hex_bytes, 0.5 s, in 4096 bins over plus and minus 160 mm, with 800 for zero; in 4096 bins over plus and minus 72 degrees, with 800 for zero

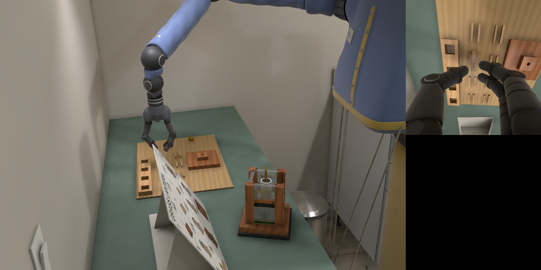R -215 745 1557, 0 100 0, 99 0 13, 21, tips 0 -22 177, 15 21 178, -15 21 178. Base. Camera 850, -2 41 91, 100 6 0

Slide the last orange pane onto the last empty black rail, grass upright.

80F7FE824800800800DCB800800800800800800800800800800800800
